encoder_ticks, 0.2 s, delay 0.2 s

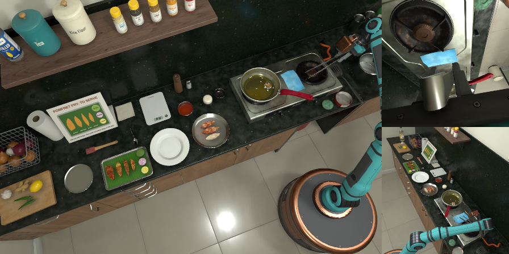R joints 14 17 63 31 108 -102, 783 -66 287, -4 51 -86, -100 -9 0, 25. Base. Camera 77 929 1498, 39 -5 -92, -25 -97 -6
2205,2241,2767,2396,3273,892,25,0,0,2048

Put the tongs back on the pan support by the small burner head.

2212,2234,2867,2426,3214,838,25,0,0,2048
